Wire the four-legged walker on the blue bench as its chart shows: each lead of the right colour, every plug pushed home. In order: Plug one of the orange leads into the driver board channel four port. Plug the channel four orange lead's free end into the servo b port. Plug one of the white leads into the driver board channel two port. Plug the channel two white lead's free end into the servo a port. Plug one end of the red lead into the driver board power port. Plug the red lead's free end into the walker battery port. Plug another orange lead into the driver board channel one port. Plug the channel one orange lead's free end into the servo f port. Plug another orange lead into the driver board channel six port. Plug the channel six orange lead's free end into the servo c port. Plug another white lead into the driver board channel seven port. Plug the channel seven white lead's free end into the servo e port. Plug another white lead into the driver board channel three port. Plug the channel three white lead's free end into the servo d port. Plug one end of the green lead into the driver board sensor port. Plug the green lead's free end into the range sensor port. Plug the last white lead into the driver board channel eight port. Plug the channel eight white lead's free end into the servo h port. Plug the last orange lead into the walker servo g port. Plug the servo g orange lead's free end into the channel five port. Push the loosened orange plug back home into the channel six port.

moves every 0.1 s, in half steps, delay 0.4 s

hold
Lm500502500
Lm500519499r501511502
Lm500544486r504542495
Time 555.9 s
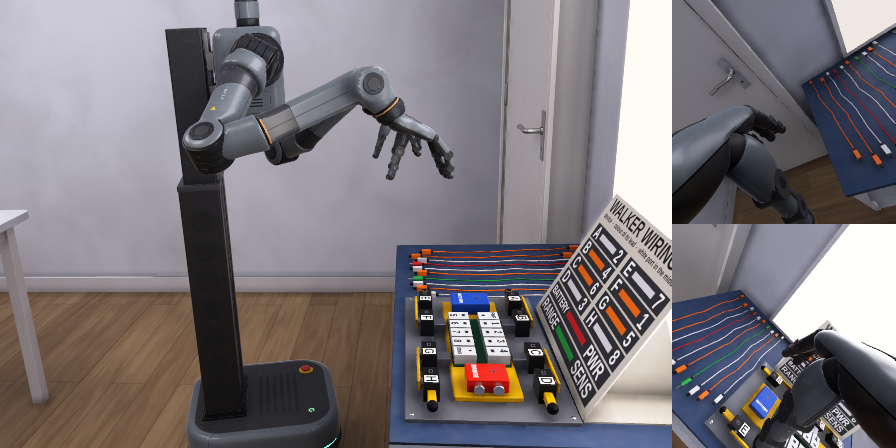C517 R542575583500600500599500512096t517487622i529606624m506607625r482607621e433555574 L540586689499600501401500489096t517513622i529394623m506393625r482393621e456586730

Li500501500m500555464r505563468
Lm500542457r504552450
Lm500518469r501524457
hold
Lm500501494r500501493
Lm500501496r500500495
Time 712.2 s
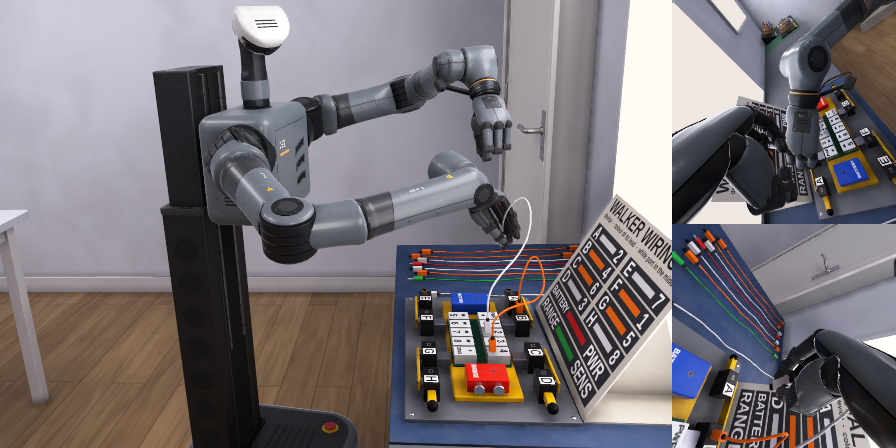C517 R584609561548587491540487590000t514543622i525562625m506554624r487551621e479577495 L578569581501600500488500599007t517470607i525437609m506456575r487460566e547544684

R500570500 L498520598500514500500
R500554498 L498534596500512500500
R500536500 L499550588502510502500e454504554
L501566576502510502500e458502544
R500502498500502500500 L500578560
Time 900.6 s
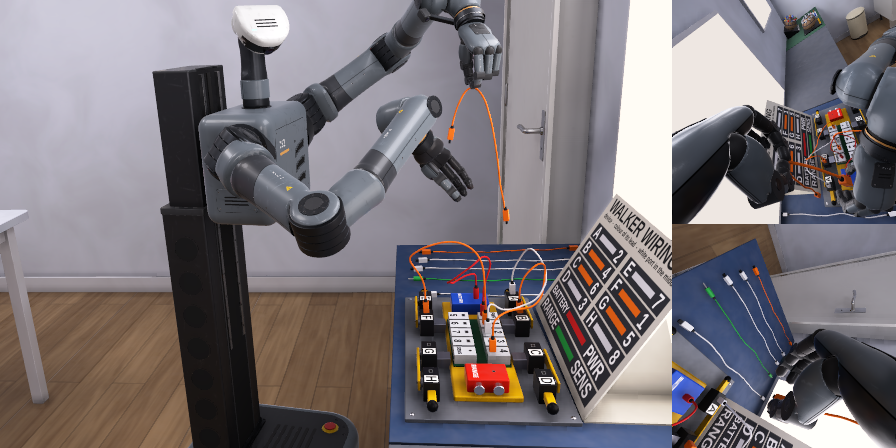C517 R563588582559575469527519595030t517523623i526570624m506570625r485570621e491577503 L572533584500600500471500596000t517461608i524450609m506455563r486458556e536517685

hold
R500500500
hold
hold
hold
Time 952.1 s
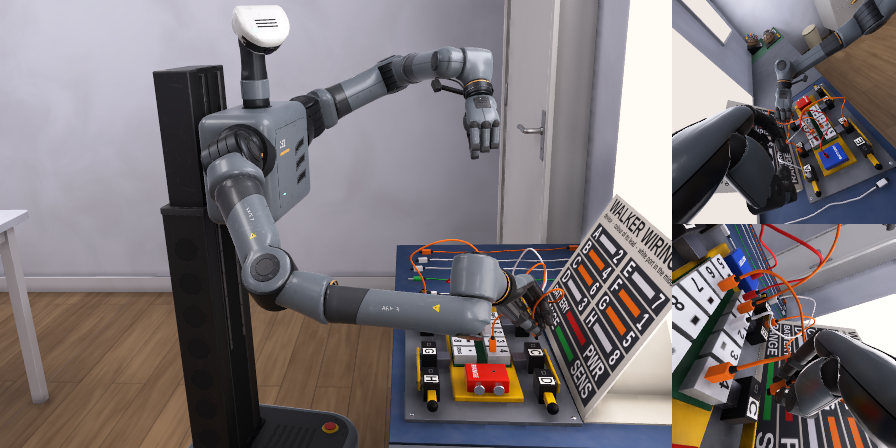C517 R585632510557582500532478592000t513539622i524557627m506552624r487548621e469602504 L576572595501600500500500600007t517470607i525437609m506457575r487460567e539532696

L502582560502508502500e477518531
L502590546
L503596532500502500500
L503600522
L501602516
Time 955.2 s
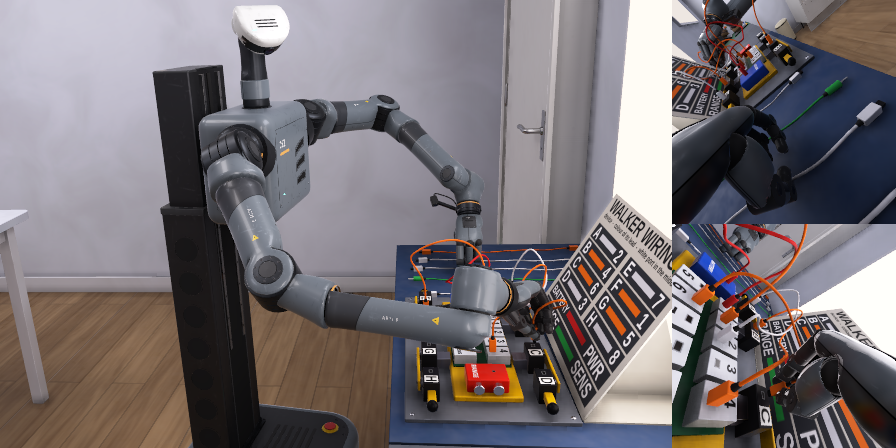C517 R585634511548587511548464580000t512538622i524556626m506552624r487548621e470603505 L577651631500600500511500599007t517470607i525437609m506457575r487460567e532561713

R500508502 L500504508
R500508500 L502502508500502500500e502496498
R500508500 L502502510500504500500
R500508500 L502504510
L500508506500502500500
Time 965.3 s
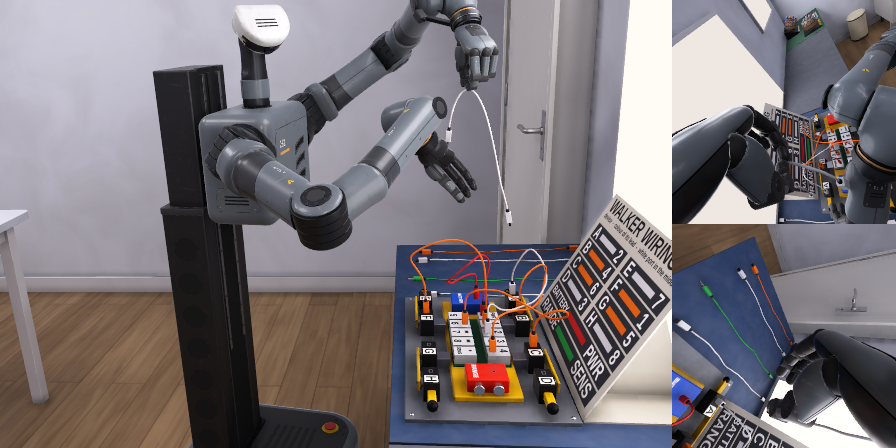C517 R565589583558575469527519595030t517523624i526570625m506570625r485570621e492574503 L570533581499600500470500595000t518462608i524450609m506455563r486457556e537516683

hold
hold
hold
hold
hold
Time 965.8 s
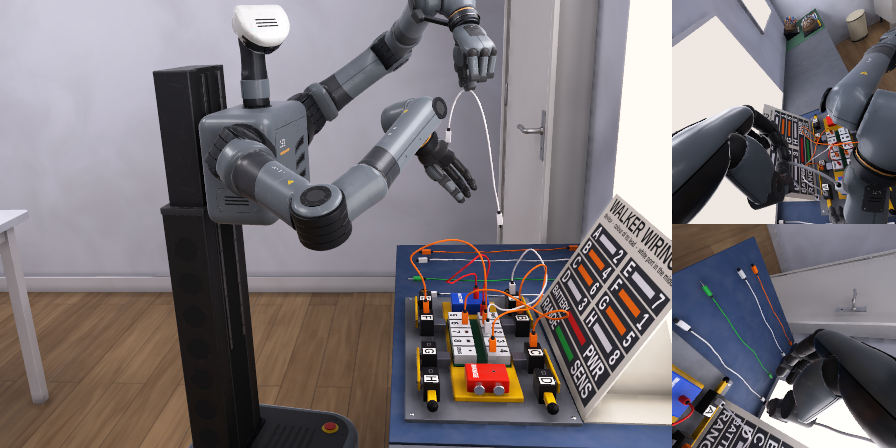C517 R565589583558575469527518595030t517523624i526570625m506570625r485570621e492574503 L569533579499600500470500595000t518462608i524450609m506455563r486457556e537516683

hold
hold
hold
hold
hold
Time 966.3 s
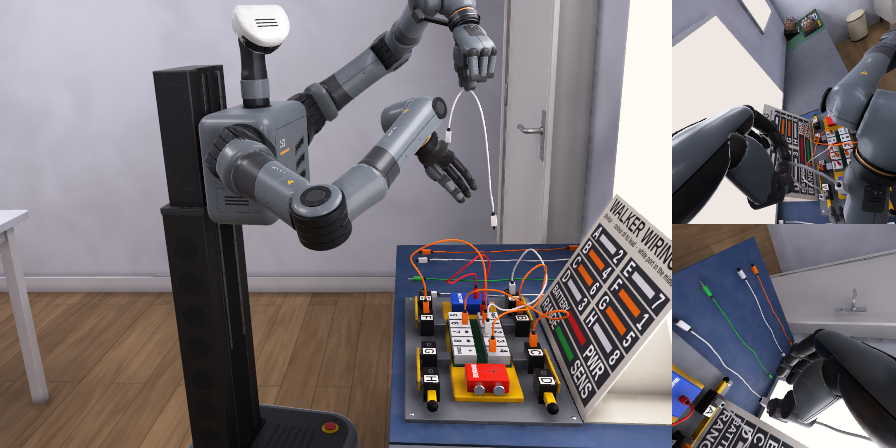C517 R565589583558575469527518595030t517523624i526570625m506570625r485570621e492574503 L569533579499600500470500595000t518462608i524450609m506455563r486457556e537516683

hold
hold
hold
hold
hold
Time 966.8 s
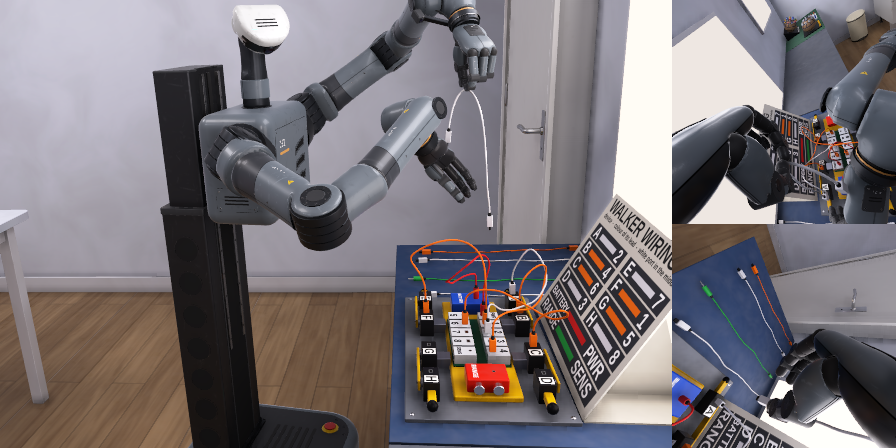C517 R565589583558575469527518595030t517523624i526570625m506570625r485570621e492574503 L569533579499600500470500595000t518462608i524450609m506455563r486457556e537516683

hold
hold
hold
hold
hold
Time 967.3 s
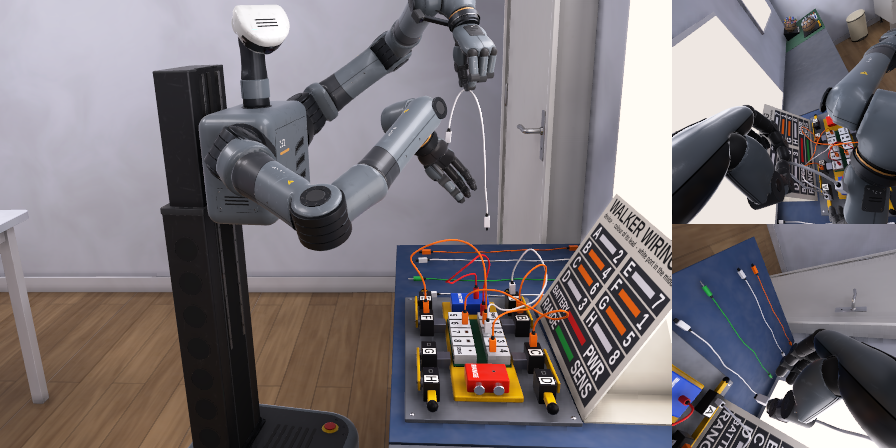C517 R565589583558575469527518595030t517523624i526570625m506570625r485570621e492574503 L569533579499600500470500595000t518462608i524450609m506455563r486457556e537516683

hold
hold
hold
hold
hold
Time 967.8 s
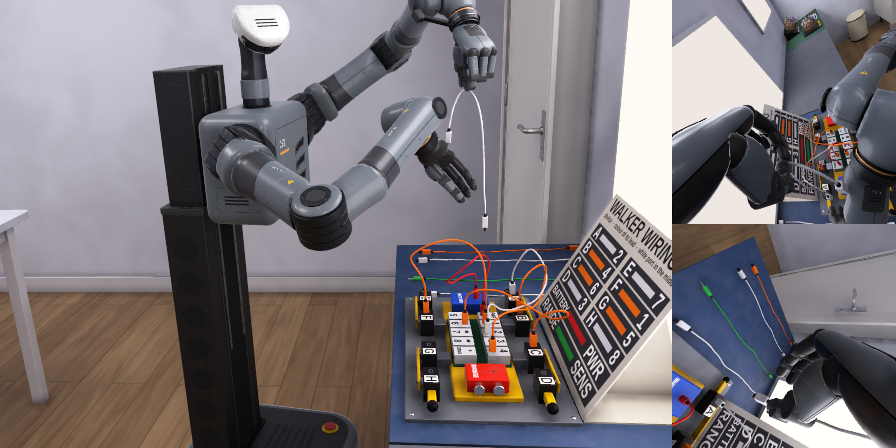C517 R565589583558575469527518595030t517523624i526570625m506570625r485570621e492574503 L569533579499600500470500595000t518462608i524450609m506455563r486457556e537516683

hold
hold
hold
R516518493500502498500m500501500
R532536487500506498500
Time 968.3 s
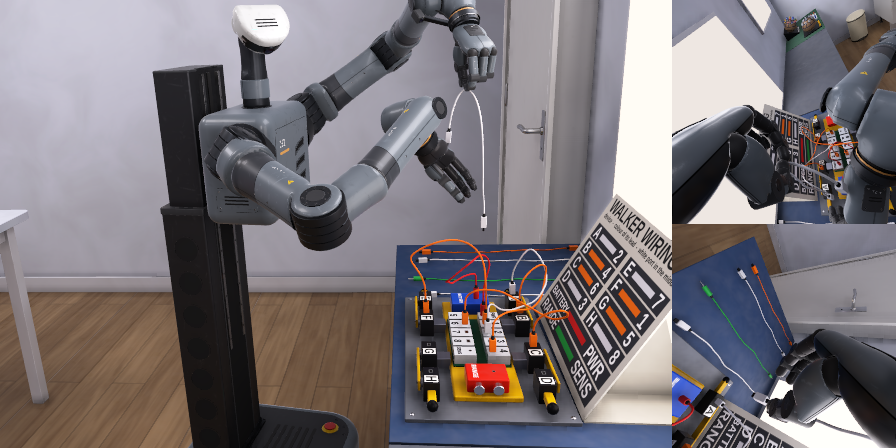C517 R565589583558575469527518595030t517523624i526570625m506570625r485570621e492574503 L569533579499600500470500595000t518462608i524450609m506455563r486457556e537516683

R539544483502508498500
R541544482502508498500
R534538487502506498500
R526528491500504498500
R514516495500502498500
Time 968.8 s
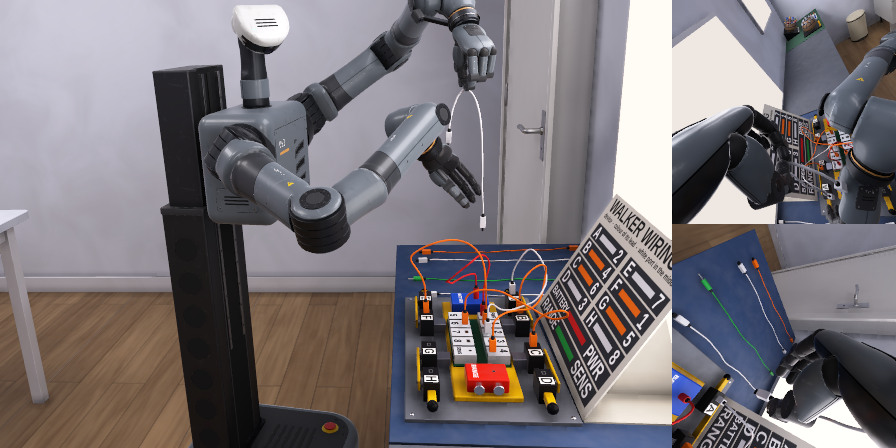C517 R568593581558575468529518594030t517523624i526570625m506570625r485570621e491576503 L569533579499600500470500595000t518462608i524450609m506455563r486457556e537516683

hold
hold
hold
R496498500500496502500t499503500i500498500m500498500r500499500
R494498500500494504500t499507500i499495500m500494500r500495500
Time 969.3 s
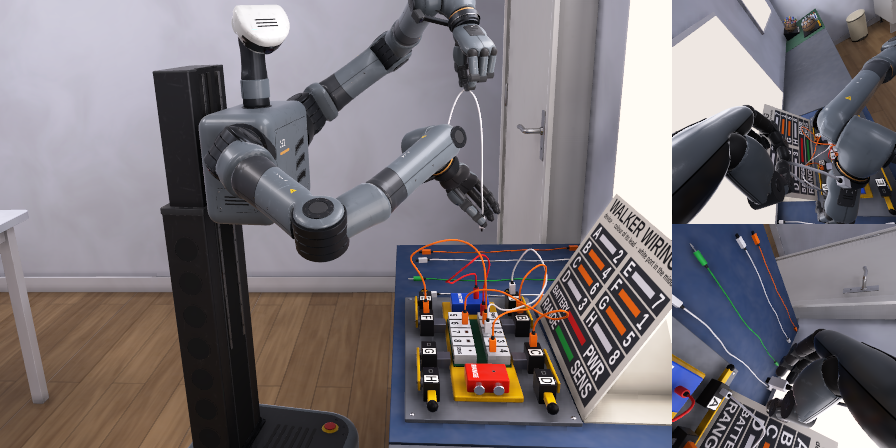C517 R576602578557574466534517593030t517523624i526570625m506571625r485570621e491580504 L569533579499600500470500595000t518462608i524450609m506455563r486457556e537516683

Ri499495500
R500498500500498502500t500506500i499494500m500494500r500495500
Rt500506500i499494500m500494500r500495500
R500500500t500506500i499494500m500494500r500495500
Rt500506500i499494500m500494500r500495500
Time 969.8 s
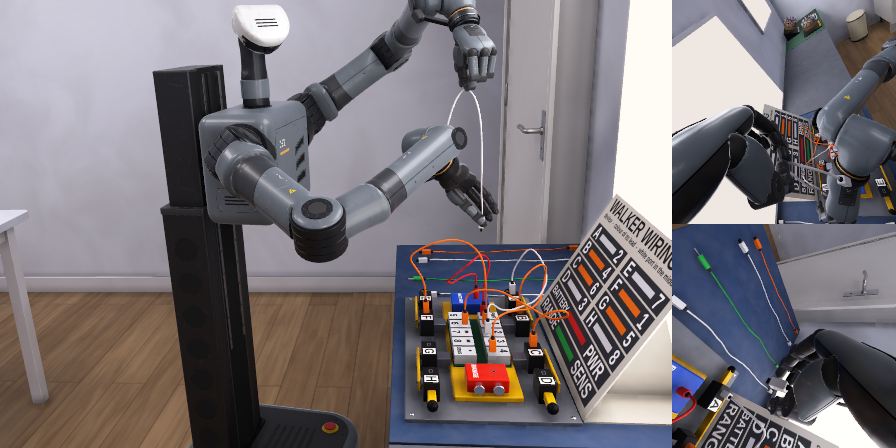C517 R576602578557575467531517593023t516527624i525567625m506567625r486568621e491580504 L569533579499600500470500595000t518462608i524450609m506455563r486457556e537516683

Rt500507499i499494499m500494499r500495500
Rt501501499i500499499m500494499r500495500
Rm500494500r500495500
Rt502509497i499493498m500499499r501493500
Rt502522493i499487496m500498498
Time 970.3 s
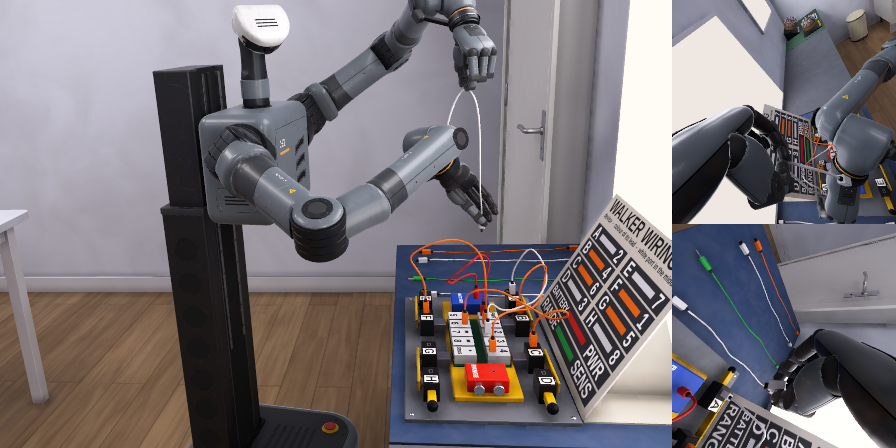C517 R576602578557576468530517594007t516535624i525559625m506558625r486560621e491580504 L569533579499600500470500595000t518462608i524450609m506455563r486457556e537516683

Rt504531487i498481493m500495496
Rt505531486i498478491
Ri498476490m500495497
Rt508526487i498475489r500499500
Rt508526488m500494497
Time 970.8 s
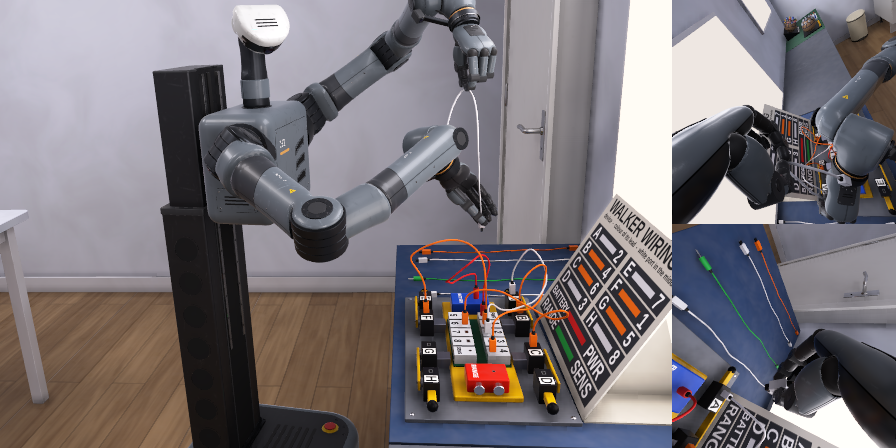C517 R576602578557576468531517594000t515539623i525560625m506552623r487552621e491580504 L569533579499600500470500595000t518462608i524450609m506455563r486457556e537516683

hold
hold
hold
hold
Rt510526487i498475489
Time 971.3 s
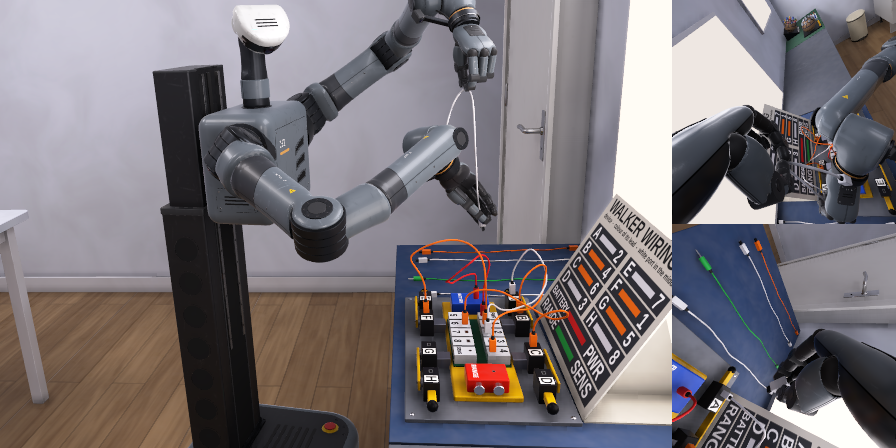C517 R576602578557576468531517594000t513542622i525560626m506552623r487550621e491580504 L569533579499600500470500595000t518462608i524450609m506455563r486457556e537516683

hold
hold
hold
hold
hold
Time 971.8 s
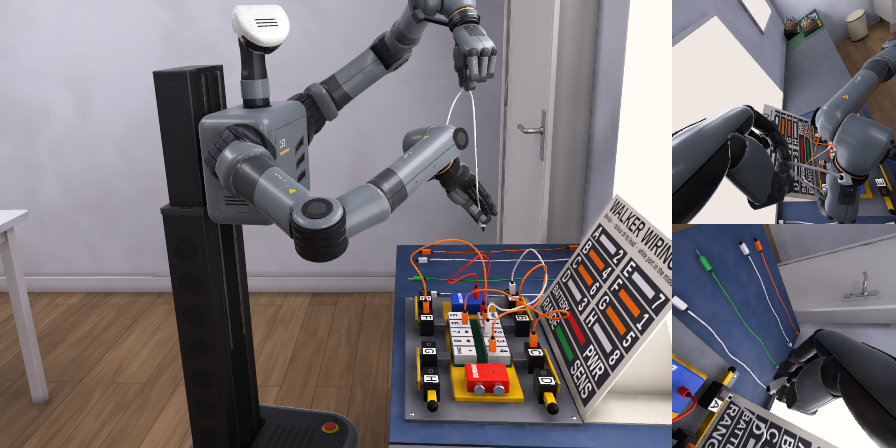C517 R576602578557576468531517594000t513542622i525560626m506552623r487550621e491580504 L569533579499600500470500595000t517462608i524450609m506455563r486457556e537516683

hold
hold
hold
hold
hold
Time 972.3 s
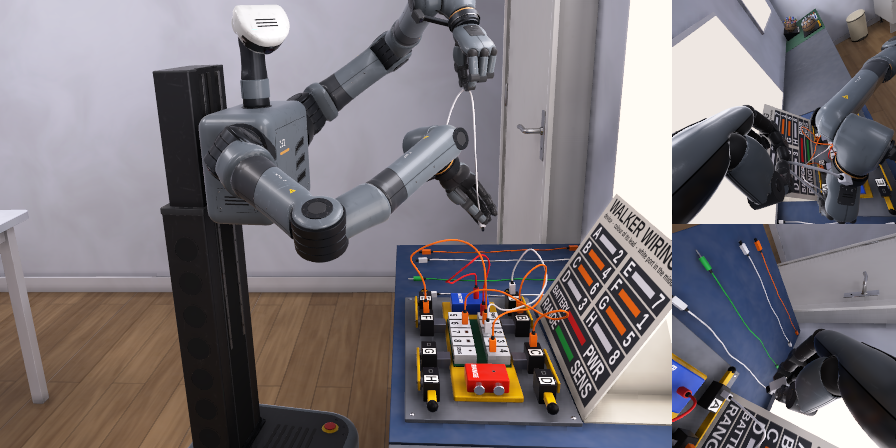C517 R576602578557576468531517594000t514541622i525560626m506551623r487550621e491580504 L569533579499600500470500595000t517462608i524450609m506455563r486457556e537516683

hold
Li499510493
Rt510527487i498475488
hold
hold
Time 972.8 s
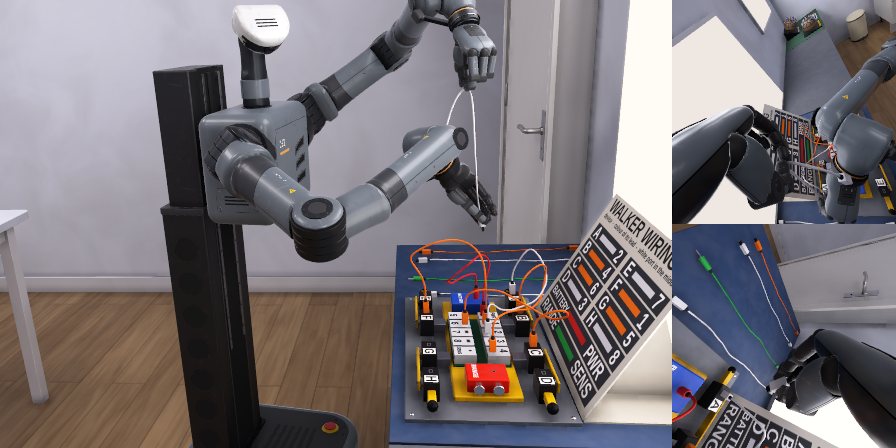C517 R576602578557576468531517594000t514541622i525560626m506551623r487550621e491580504 L569533579499600500470500595000t517462608i524450609m506455563r486457556e537516683

R493486480510502500500 L501488482
R486472458522506499500 L501478464
R482464441528508501500t511527487i498474488 L500472446e500482446
R479462431532508501500 L500472438e498480436
R477464425534508501500 L502476434e497486430
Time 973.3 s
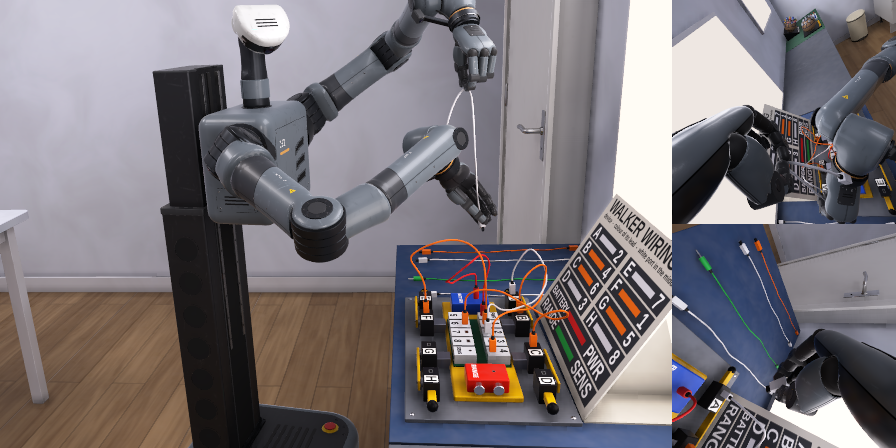C517 R576602578557576468531516594000t514541622i525560626m506551623r487550621e491580504 L569533579499600500470500595000t517462608i524450609m506455563r486457556e537516683

R477468421532506501500t506529486i498477491 L503486432e497492426
R479478417530506501500 L503498428e495496426
R479490413530508501500 L503508424e495500424
R479496411526508501500 L503516422
R481500409524506501500 L501520422
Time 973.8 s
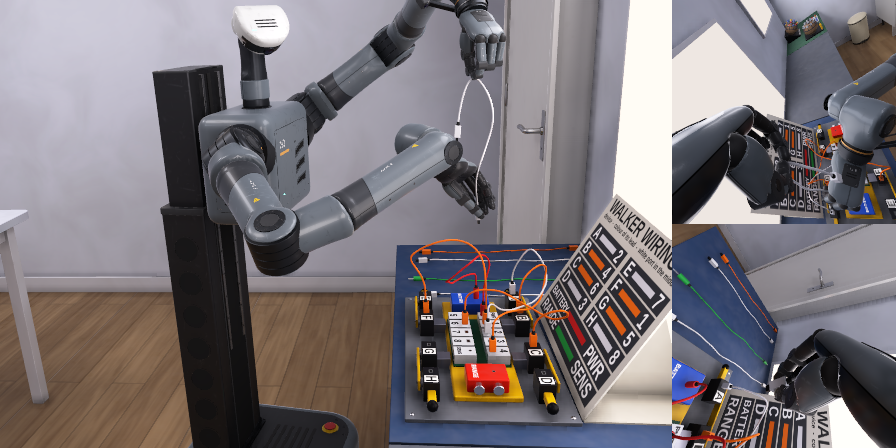C517 R570592561555583488537489592000t515541623i525560626m506551623r487550621e474581495 L570526563499600500470500596000t517462608i524450609m506455563r486457556e537512667

R479506413524506499500 L503524422
R477512415522506499500 L505530422
R473524419516504501500 L503542426
R469540425512502502500 L501556432
R468556439 L502570442e486528446
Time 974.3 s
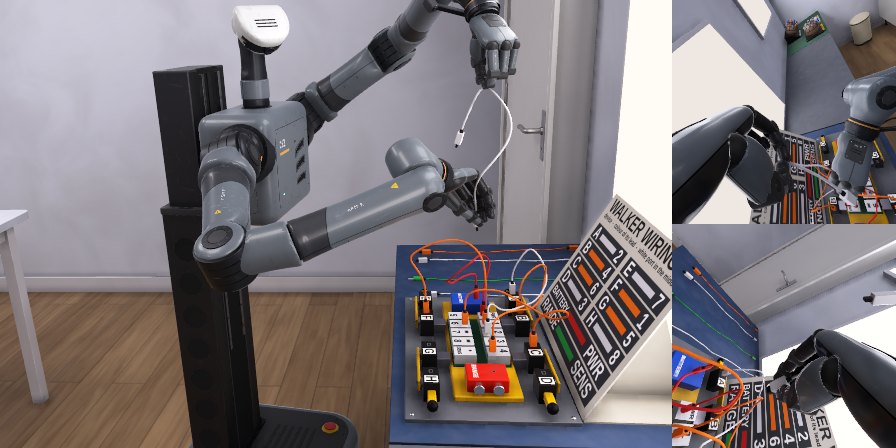C517 R564590537554584507543466584000t513542622i525561626m506552623r487550621e453586491 L570529542499600500470500596000t517462608i524450609m506455563r486457556e535513645

R468566453502502502500 L504578450
R475576469 L503584464
R483582479 L501590476
R492586492 L502592488
R498588502e495538528 L500590498e527526519
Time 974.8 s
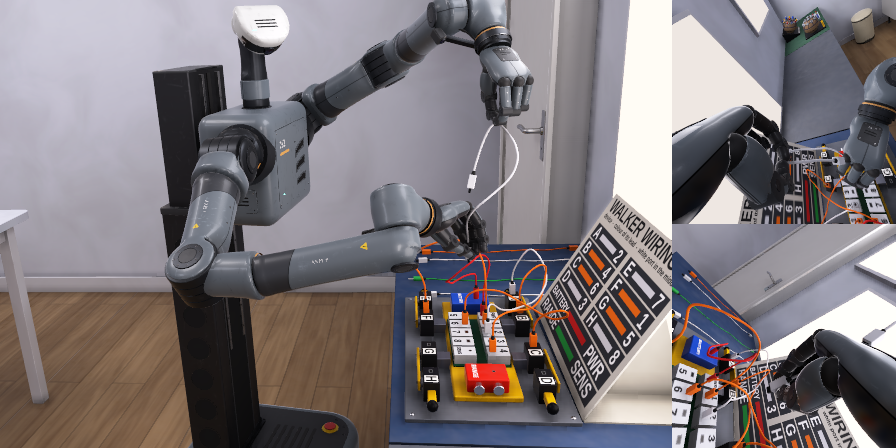C517 R556600517554583516545456578000t513542622i525561626m506552623r487550621e440594495 L571544523499600500470499596000t517462608i524450609m506455563r486457556e529521625

R502586512 L500586502e523520519
R509580522 L500578502
R515560537 L498558500
R522536551 L500536500
R520516549 L500518502
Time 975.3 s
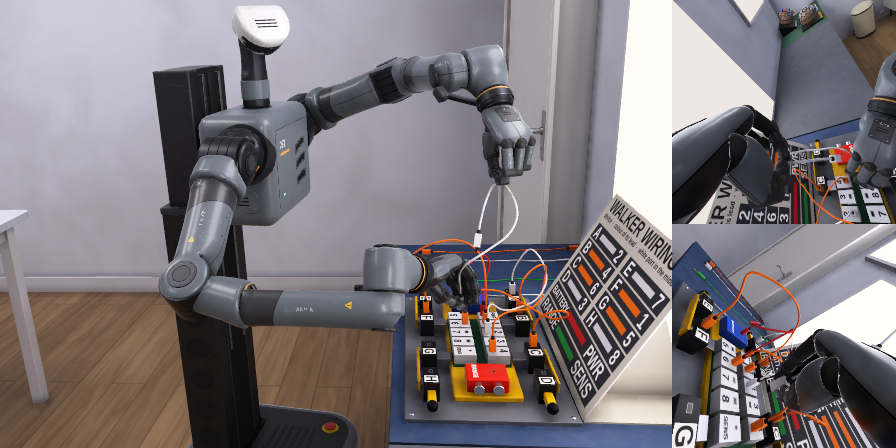C517 R553623514554583516545456577000t513542622i525561626m506552623r487550621e434603501 L572570518500600500470500595000t517462608i524450609m506455563r486457556e534530625

R515506537
R509500520 L500500500
hold
hold
R498500500
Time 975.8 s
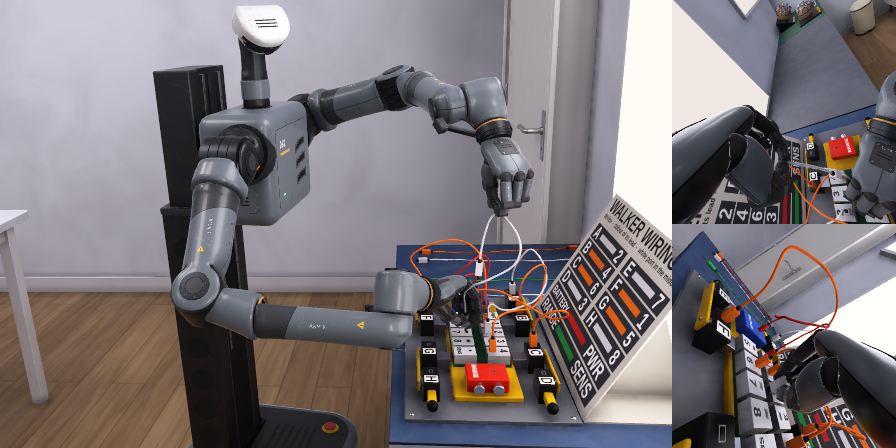C517 R558635525554583516545456577000t513542622i525561626m506552623r487550621e437609506 L571581518500600500470500595000t517462608i524450609m506455563r486457556e537535627

hold
hold
L500498502
hold
hold
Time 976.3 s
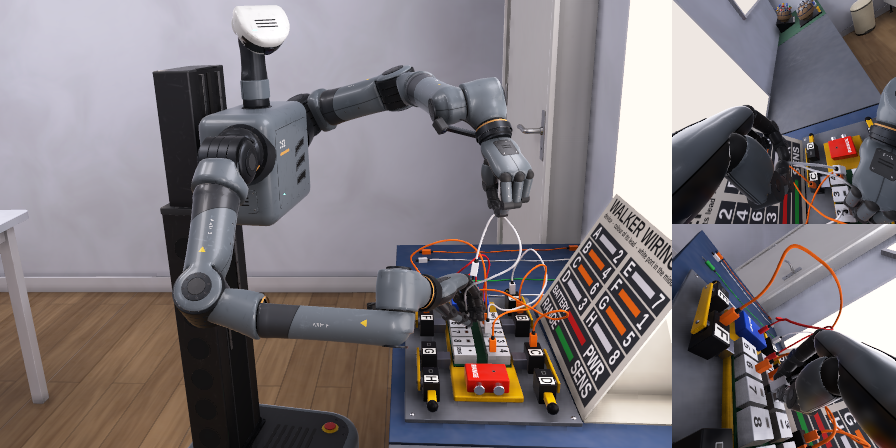C517 R558635527554583516545456577000t513542622i525561626m506552623r487550621e438610506 L571582518500600500470500595000t517462608i524450609m506455563r486457556e537535627

hold
hold
hold
hold
hold
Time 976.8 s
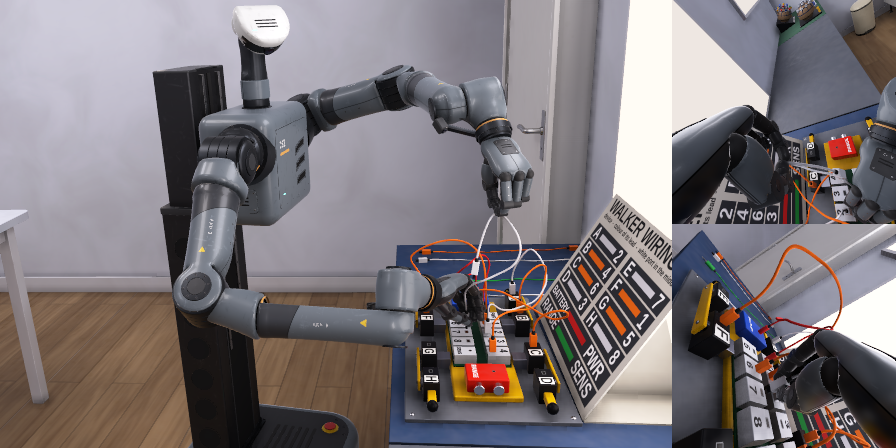C517 R558635527554583516545456577000t513542622i525561626m506552623r487550621e438610506 L572581518500600500470500595000t517462608i524450609m506455563r486457556e537535627

R502502500502498502500
R502506500504496502500
R502508502504498502500
R502506502
R500506500502500500500
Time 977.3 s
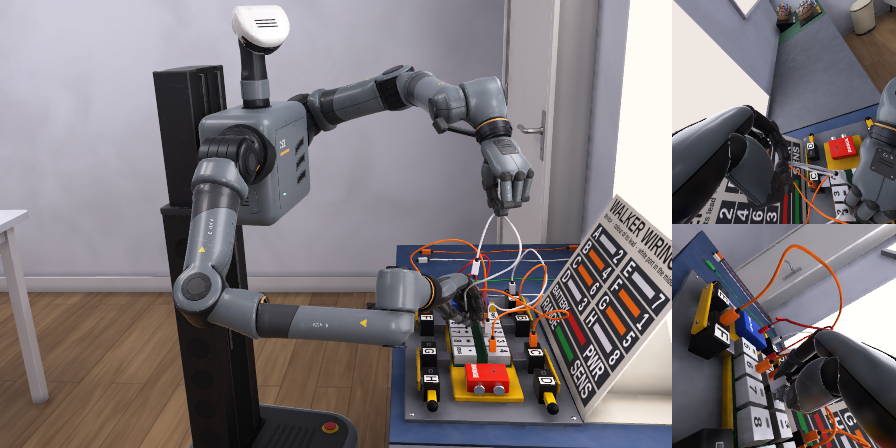C517 R558635527554583516545456577000t513542622i525561626m506552623r487550621e438610506 L571581518500600500470500595000t517462608i524450609m506455563r486457556e537535627

R500506500
R500506500
R500506500
R500506500
hold
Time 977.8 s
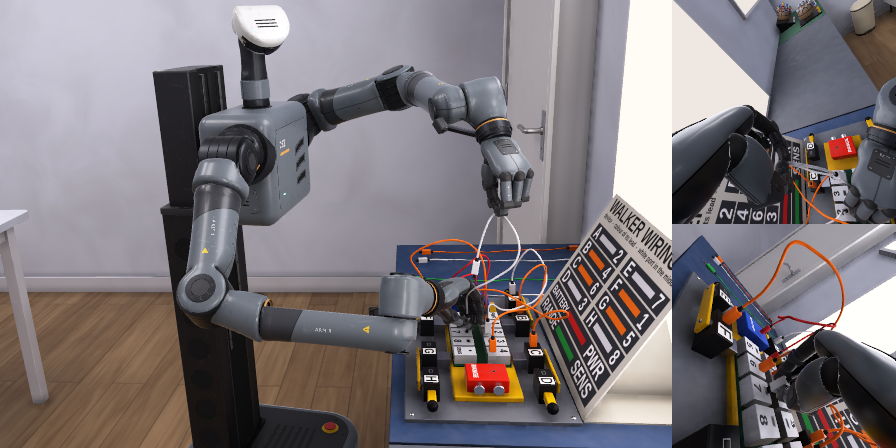C517 R558637527552583519545454577000t513542622i525561626m506552623r487550621e439611507 L571581518500600500470500595000t517462608i524450609m506455563r486457556e537535627

hold
R500506500
R498512500500506502500
R498516498
R498516498
R500518498 L502502500
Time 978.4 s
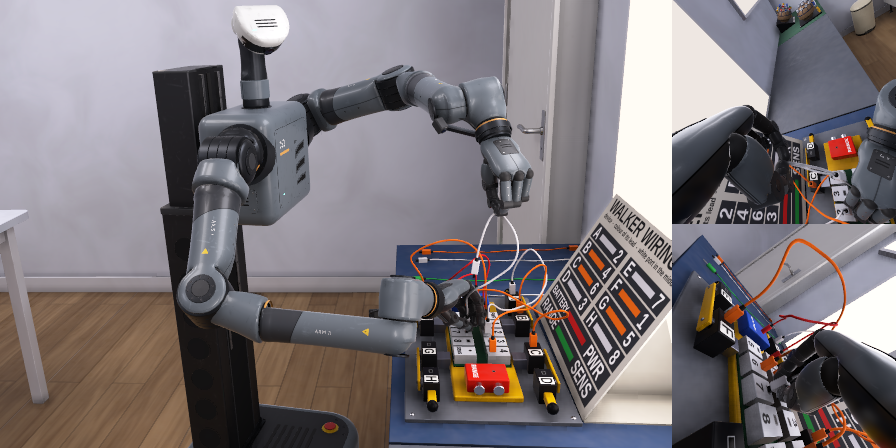C517 R559638527553583519545454577000t513543622i525561626m506552623r487550621e439611508 L571581518500600500470500595000t517462608i524450609m506455563r486457556e537535627

R500518498498494502500
R500520496498490502500
R500520496498490502500
R500520498
R500520498
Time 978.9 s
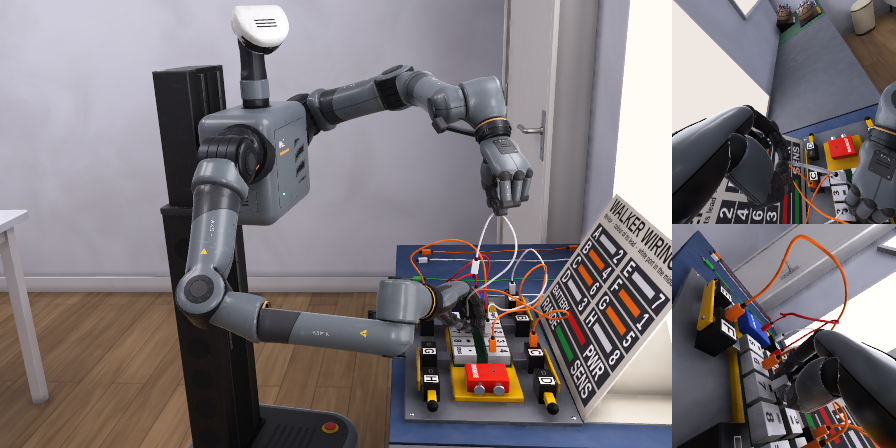C517 R559639527553583519546454576000t513544622i525561626m506553623r487550621e439611508 L571581519500600500470500595000t517462608i524450609m506455563r486457556e537535627

R498516498500502502500
R498518498500506502500
R500520498498506502500
R500522496498504502500
hold
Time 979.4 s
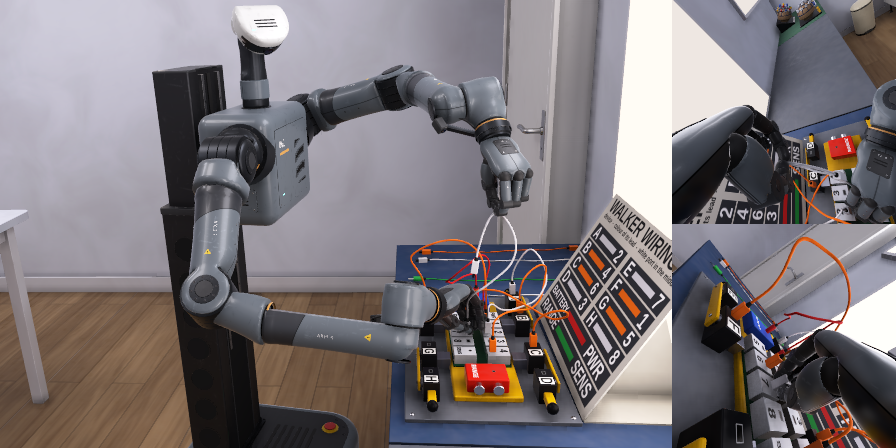C517 R558640527552583521542454578000t512544621i525562627m506554623r487550621e441611508 L571581519500600500470500595000t517462608i524450609m506455563r486457556e537535627

hold
R502502498500500502500r500499500
R500502498t507514493i499482493m500497498r500504501
Rt505495500i500496497m500508500r499512500
Rt503481502i501507498m500510500r499516500
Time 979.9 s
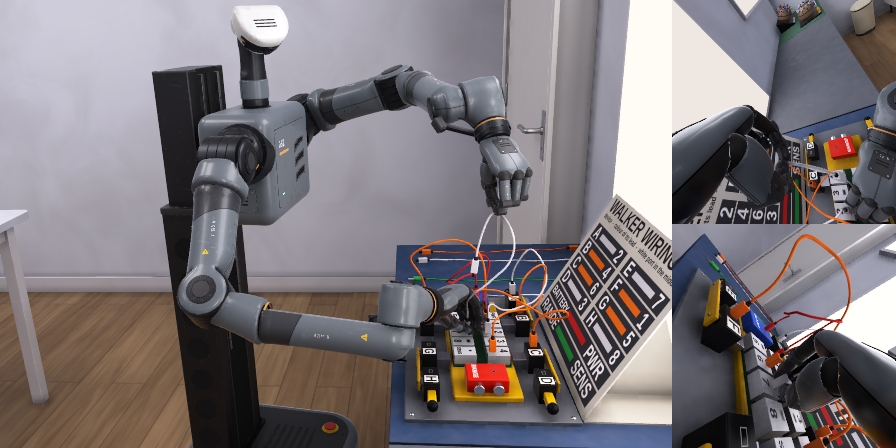C517 R558640527553583519544454577000t512545621i525563627m506554624r487550621e440612508 L571581519500600500470500595000t517462608i524450609m506455563r486457556e537535627

Rt503478502i501508498m500514501r498517500
R496502498t504476503i501507499m500510501r499510500
R490490498t504476503i500503500r499506500
R482470499498500502500t504480502
R470450495496500502500t502483502i500499500
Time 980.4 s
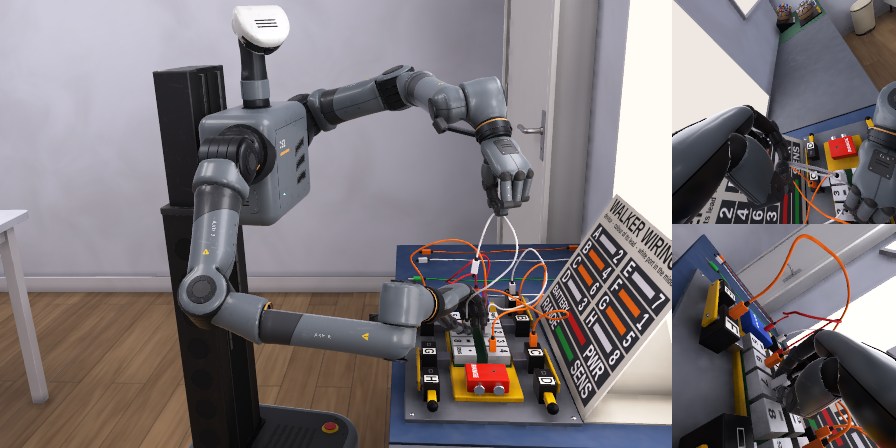C517 R559639527553583519544454577007t514540621i525566625m506562623r486563621e439612508 L571581519500600500470500595000t517462608i524450609m506455563r486457556e537535627

R464432495490496500500t500496501r500499500
R458428488480492501500t498506500r500499500
R457430480470490503500t498509500
R467428481466488503500e487434462
R477422487466488503500t499504500e499434466
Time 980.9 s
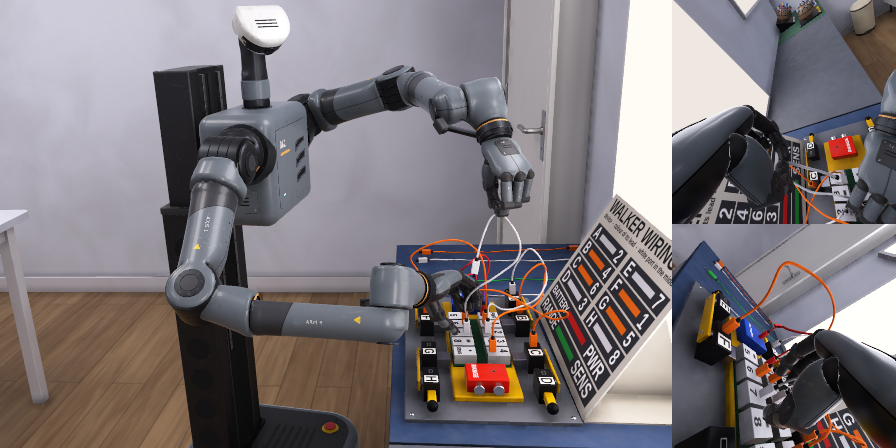C517 R555633526552584518545455577038t519515623i526571625m506570624r485571621e435608505 L572582518500600500470500595000t517462608i524450609m506455563r486457556e537535627

R490416496466488503500
R502414504466488503500
R512424510466488503500
R521438515468488503500
R525456517472490503500
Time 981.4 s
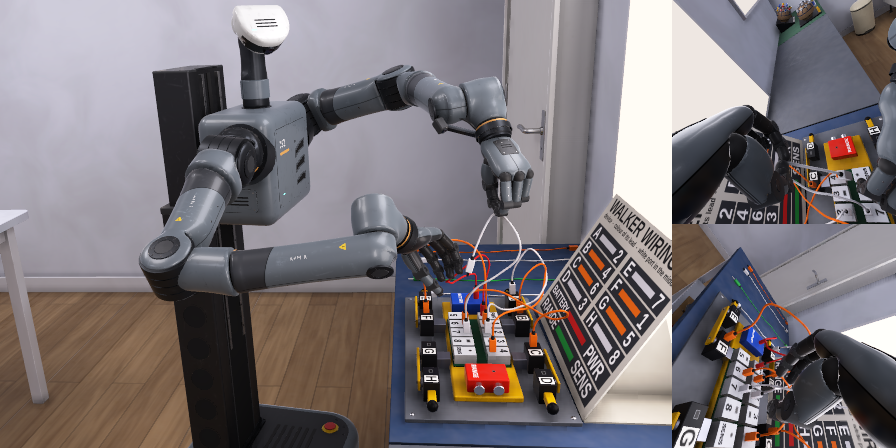C517 R544610521550587497537482591031t517523624i526570624m506570624r485570621e430591495 L571581518500600500470500595000t517462608i524450609m506455563r486457556e537535627

R525468515476492501500
R518478511480494501500
R514484507486496501500
R508492506492496500500
R502498502498498500500
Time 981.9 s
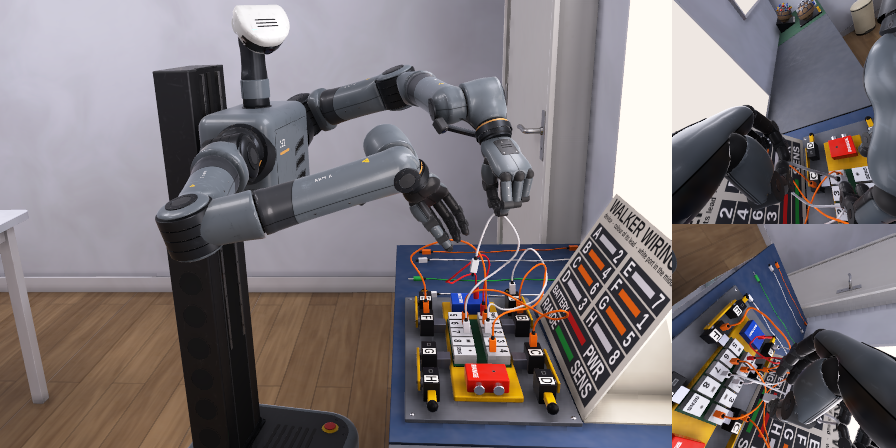C517 R549593523549584475527512595030t517523624i526570624m506570624r485570621e441571487 L572581518500600500470500595000t517462608i524450609m506455563r486457556e537534627

hold
hold
R512520500502498498500r500501500
R524542497504496498500
R532552491504498498500
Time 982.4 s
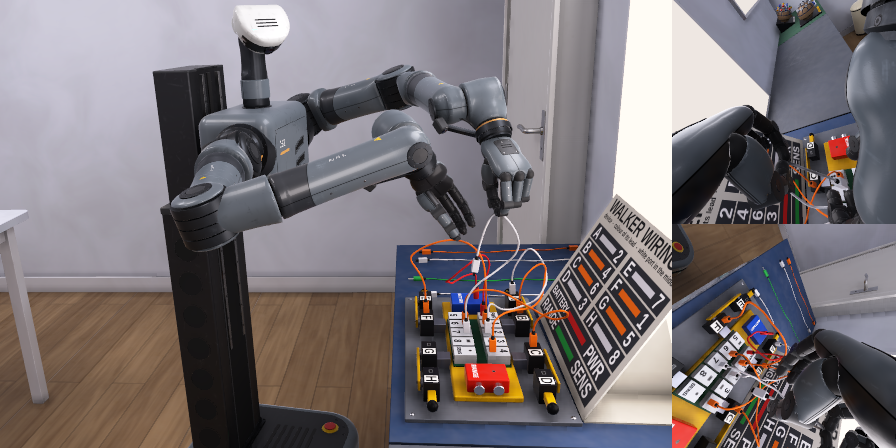C517 R552590524549582469524521595030t517523624i526570624m506570624r485570621e447567487 L572581518500600500470500595000t517462608i524450609m506455563r486457556e537534627

R532552487502498498500
R526542487
R518530489
R510516496
hold
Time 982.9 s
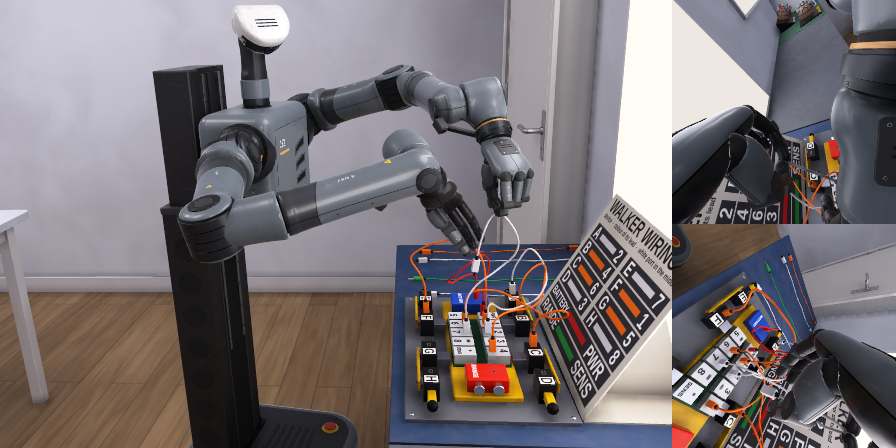C517 R557599523551582472523518596030t517523624i526570624m506570624r485571621e449572487 L572581518500600500470500595000t517462608i524450609m506455563r486457556e537534627

hold
hold
R500498500502498500500t500505500i500496500m500495500r501494500
R500496500504496502500
Rt500505500i500496500m500495500r501494500
Rt500504500i500496500m500495500r501494500
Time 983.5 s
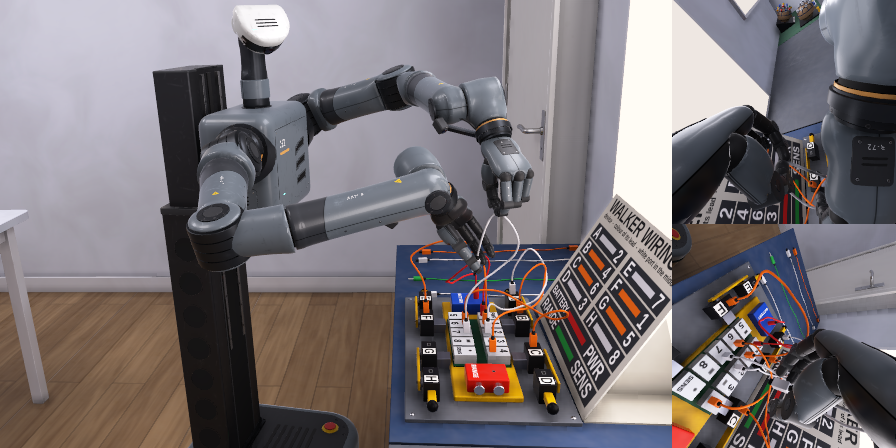C517 R560605521551581472522518596030t517523624i526570624m506570624r485571621e452576488 L572581518500600500470500595000t517462608i524450609m506455563r486457556e537534627

Rt500504500i500496500m500495500r501494500
Rt500505500i500496500m500495500r501494500
Rt500505500i500496500m500495500r501494500
Rt500505500i500496500m500495500r501494500
Rt500505500i500496500m500495500r501494499
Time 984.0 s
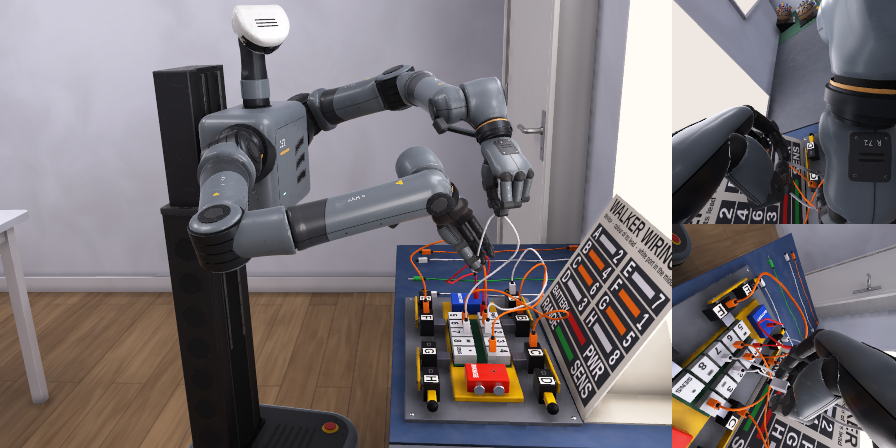C517 R560605521551582475521517596018t517530624i525565624m506563624r486563621e452577488 L572581518500600500470500595000t517462608i524450609m506455563r486457556e537534627

Rt500502500i500499500m500499500r500498499
Rt502513495i500494497m500498498
Rt503524490i499487495m500495497r500501500
Rt505530485i499482492m500492495
Rt505526487
